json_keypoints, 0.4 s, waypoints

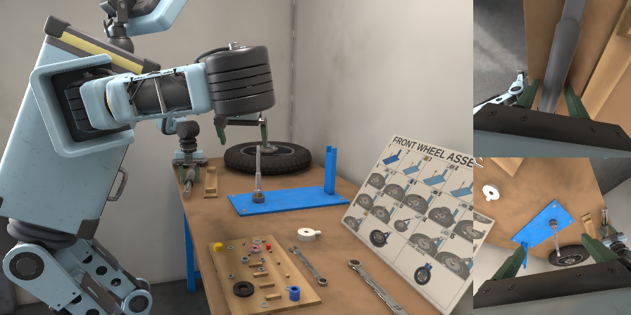R 415 -101 260, 28 44 -86, -84 54 0, 110. L 323 354 18, -1 0 -100, 98 -21 -1, 52. Base. Camera 134 -996 449, 27 93 -25, 96 -28 -2
{"right": {"points": [381.9, -153.2, 362.8, 469.9, -135.8, 260.0, 360.3, -65.8, 260.2]}, "left": {"points": [324.4, 353.3, 138.2, 357.9, 345.9, 17.7, 287.5, 361.1, 18.8]}, "base": [0.0, 0.0, 0.000]}

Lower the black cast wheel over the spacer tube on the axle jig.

{"right": {"points": [381.9, -153.2, 362.9, 469.9, -135.7, 260.1, 360.4, -65.7, 260.4]}, "left": {"points": [358.4, 357.6, 138.6, 392.2, 357.4, 17.9, 320.5, 364.2, 19.3]}, "base": [-0.8, 0.0, 0.000]}
